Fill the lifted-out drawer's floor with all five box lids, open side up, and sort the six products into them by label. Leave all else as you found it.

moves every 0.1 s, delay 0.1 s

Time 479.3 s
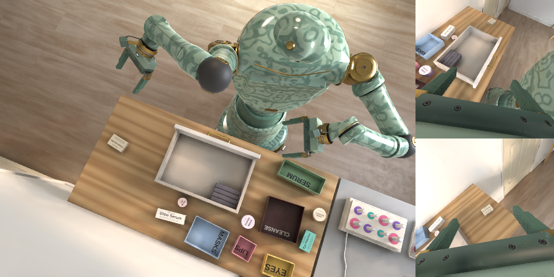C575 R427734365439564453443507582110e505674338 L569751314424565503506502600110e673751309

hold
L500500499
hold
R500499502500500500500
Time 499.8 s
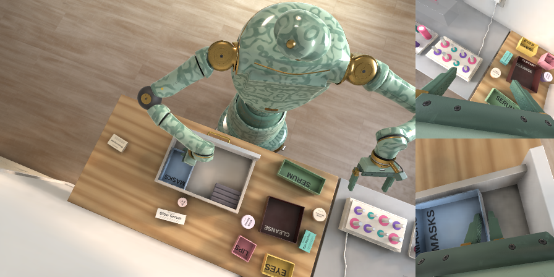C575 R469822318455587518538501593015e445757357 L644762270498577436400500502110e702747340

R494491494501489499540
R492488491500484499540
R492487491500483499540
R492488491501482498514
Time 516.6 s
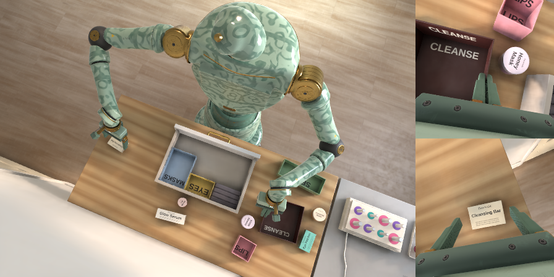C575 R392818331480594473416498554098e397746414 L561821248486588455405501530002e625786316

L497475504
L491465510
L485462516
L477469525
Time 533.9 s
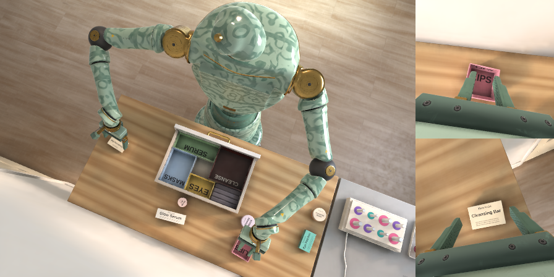C575 R392818331480594473416498554098e397746414 L538810212473582450412500548035e605763290

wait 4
L500500501
hold
hold
hold
L502508501499501500500
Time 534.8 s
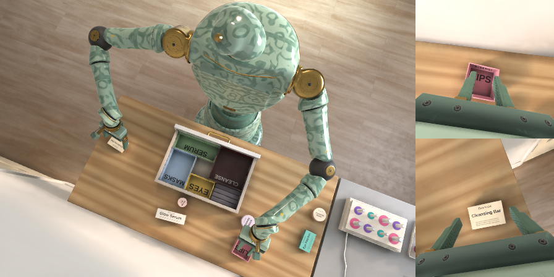C575 R392818331480594473416498554098e397746414 L538810213473582450412500548035e605763290

L502517501
L502521500
L501520500
L500515501
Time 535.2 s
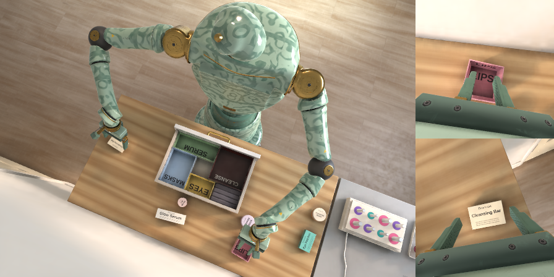C575 R392818331480594473416498554098e397746414 L539817213472582450413500549035e605766291

L500508501500500500519
hold
hold
hold
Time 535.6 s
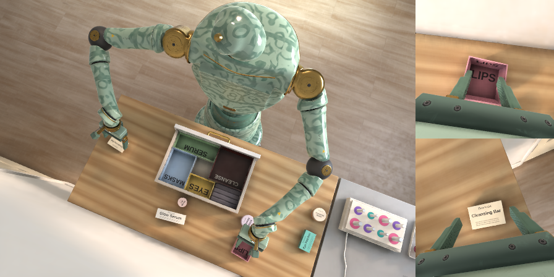C575 R392818331480594473416498554098e397746414 L538820213472582450413500549052e604767292

L501500500
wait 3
L499486502
L498472505
L493463514500499500500
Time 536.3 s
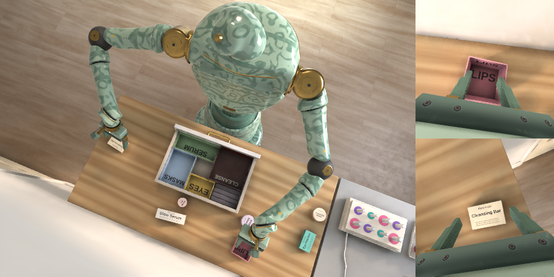C575 R392818331480594473416498554098e397746414 L538817213472582450413500549051e605767292

L487463525500498500500
L482473535500498500500
L478485542500498500500
L476494546500498500500
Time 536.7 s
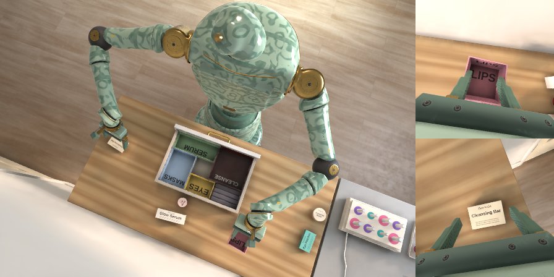C575 R392818331480594473416498554098e397746414 L532804225473582449411500546051e608763291

L476498547500498500500
L475499549501498500500
L475500549501497500500
L475500548501497500500
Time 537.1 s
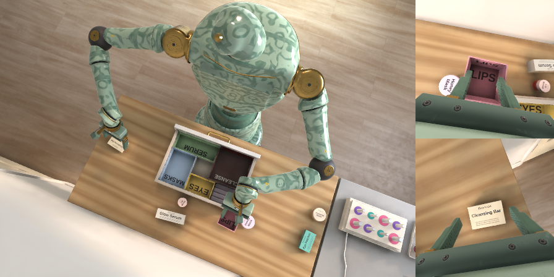C575 R392818331480594473416498554098e397746414 L521802245475582448410500543051e605765291

L475500548500497499500
L475499548500498499500
L476499548501498500500
L476500548501497500500
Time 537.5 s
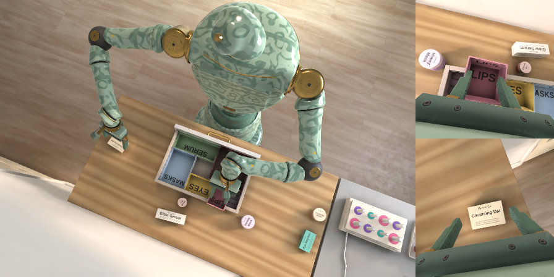C575 R392818331480594473416498555098e397746414 L510802266478582447408501540051e595769291

L476500547500497500500
L476499547500498500500
L477499545500498500500
L480499539
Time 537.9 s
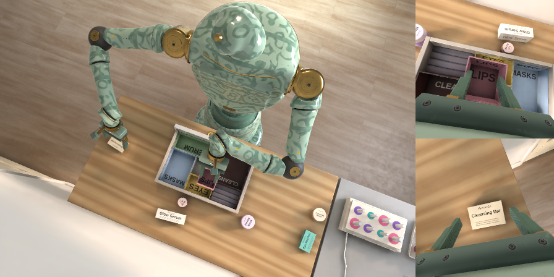C575 R392818331480594473416498555098e397746413 L501803284480582446407501536051e580772293

L484499531500499500500
L492499518
hold
L500500500501500500500
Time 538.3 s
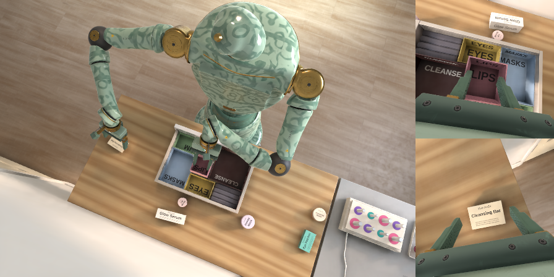C575 R392818331480594473416498554098e397746413 L494802297481581445406501535051e568773296

hold
hold
L501499501
L501500501
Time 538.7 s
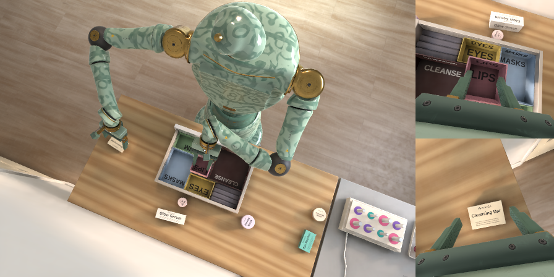C575 R392818331480594473416498554098e397746414 L494802297481582446406501535051e567773296

L501502501
L501505501
L501509501
L501514500
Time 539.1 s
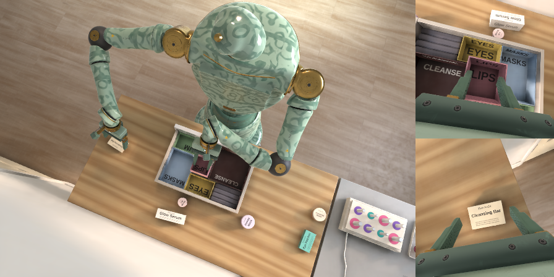C575 R392818331480594473416498554098e397746414 L494804297481582446406501535051e568774296

L500516499
L500516498
L500515499
L500515501
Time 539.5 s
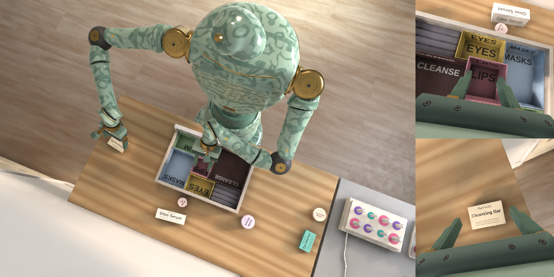C575 R392818331480594473416498554098e397746414 L494811297481582446406501535051e569777297

L500516502
L500515501
L501511501
L501506501
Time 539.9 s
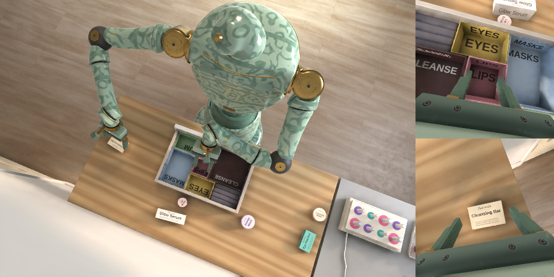C575 R392818331480594473416498554098e397746414 L494818297481582446406501535051e570779299

hold
L500501500
hold
hold
R499508500 L501501500500500500490
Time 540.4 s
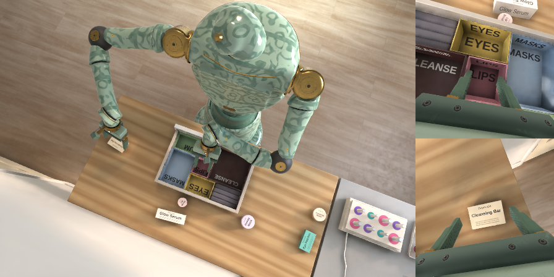C575 R392818331480594473416498554098e397746414 L494819297480582446406501535051e571779299

R499516501501500500500 L501498500500500500490
R499519501 L501485500500500500496
R500518500 L504472498
R501513500 L516469489501495500500
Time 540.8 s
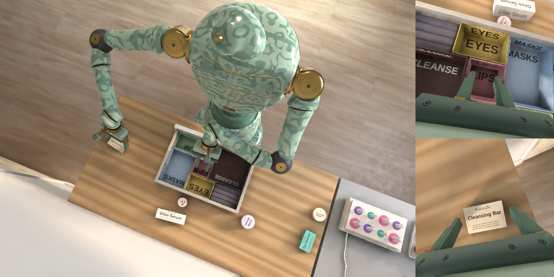C575 R391825331480595474416497554098e398748412 L494815297480582446406500535037e571779299

R500507500500500501478 L530474478502489500540e520492490
L540486472503486501540
L545497468503485501540
L546502467503484501527
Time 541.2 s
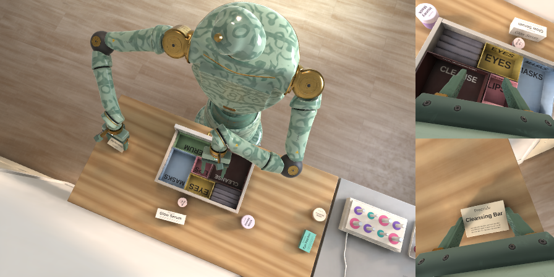C575 R391828331480594474416497554079e398750411 L506806289486583446403498523073e579775295

L547502467503483501500
R501500501500500500497 L547502468503482500500
L547503468503482500500e536494502
L546502468503482501500
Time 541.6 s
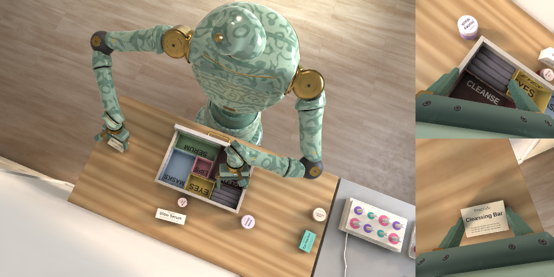C575 R392828331480594474416497554079e398750411 L528807273500586448400496494100e597772293

L546502469503481501500
R500500500 L546502469503481501500
L545502470503482501500
L545502470503481501500
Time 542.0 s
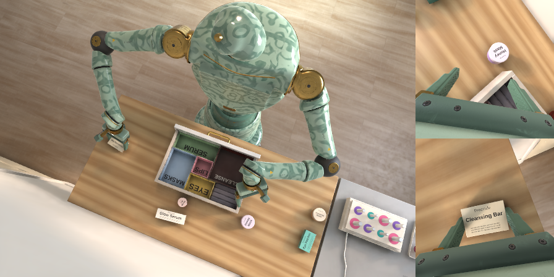C575 R392828331480594474416497554079e398750411 L546808261510588454405495470100e612768295

L545502469503481501500
L546502469503481501500
L546502470503482501500
L546502470503482501500
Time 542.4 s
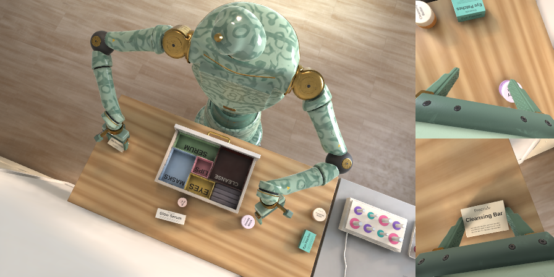C575 R392828331480594474416497554079e398750411 L566809248520590463417495444100e621764297

L545502470503482501500
L544502470503483501500
L545502469503484501500
L544504469502485501500
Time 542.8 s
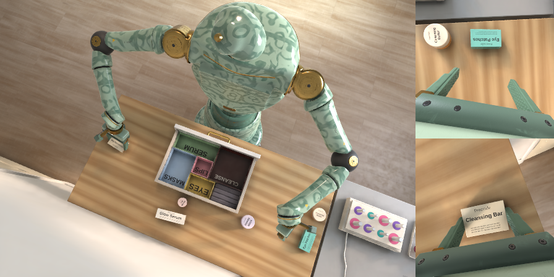C575 R392828331480594474416497554079e398750411 L586810235527593474436498423100e625761298

L542507471502486501500
L534513477501489500500
L524518484501492500500
L513513491
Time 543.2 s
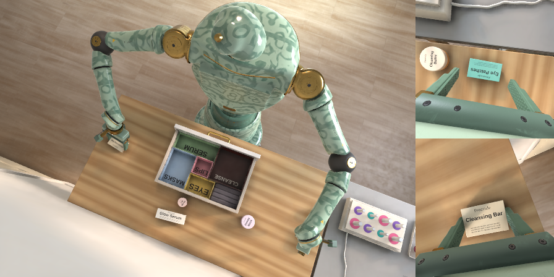C575 R392828331480594474416497554079e398750411 L604814223530594484453500412100e622760296

hold
L499500500499500500500
L499500501
hold
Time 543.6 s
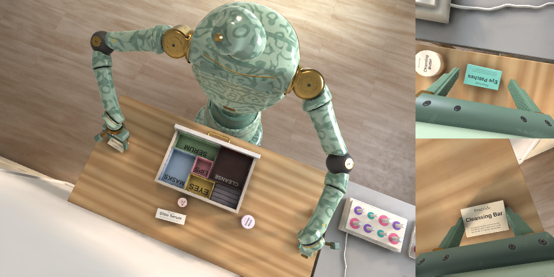C575 R392828331480594474416497554079e398750411 L608817221530594486457500410100e620761295

hold
hold
L499499500
R500501501
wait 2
R502487501
R505473500
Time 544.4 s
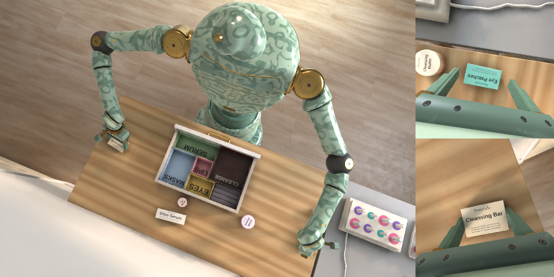C575 R392828331480594474416497554079e398750411 L608817221530594485457500410100e620761295

R516463497499500500500 L501499500
R528462495499499500500
R540472493500498500500
R548485491
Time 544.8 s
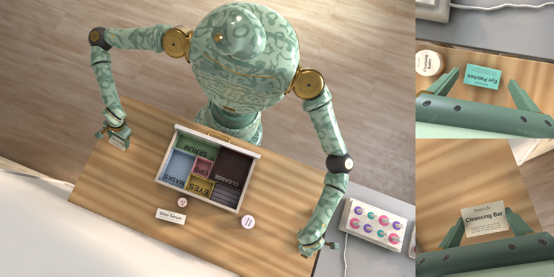C575 R399815330480594473416497554079e397746413 L608817221530594485457500410100e620761295

R552494490500498500500
R553497490
R553499490500498499500e505519466
R554499490500497499500e507518462
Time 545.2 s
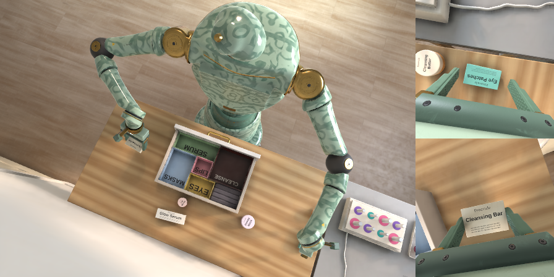C575 R420811325480594473414497552079e398752403 L608817221530594485457500410100e620761295

R554499490500497500500
R554499491500498500500
R553499491500498499500
R553499491500497499500
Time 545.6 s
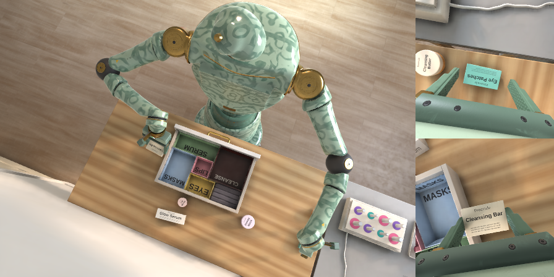C575 R443811320481594472413497548079e402761385 L608817221530594485457500410100e620761295

R552499490500497500500
R553500491500497500500
R554499491
R554499491500498499500
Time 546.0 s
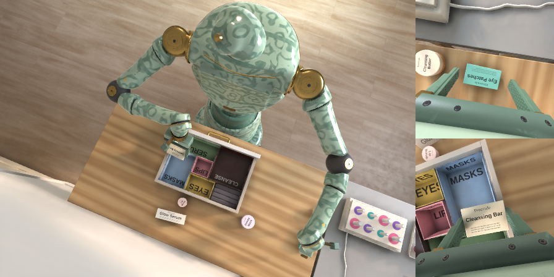C575 R466811315482594471411497545079e413766365 L608817221530594485457500410100e620761295

R553499491499497499500e540505461
R552499492499497500500e542504464
R553499492500498500500e545501466
R553499491500498499500e547499470
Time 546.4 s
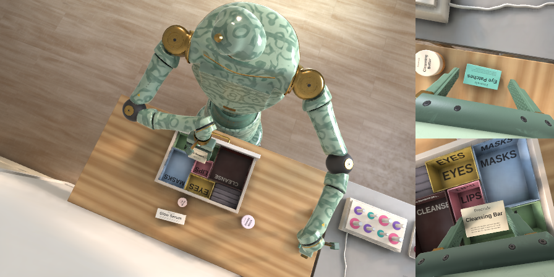C575 R489811311483594469409497541079e431768347 L608817221530594485457500410100e620761295

R552499491500498499500e547499476
R551499492500498499500e547500480
R545499493500498499500e542500486
R535499495e533501492
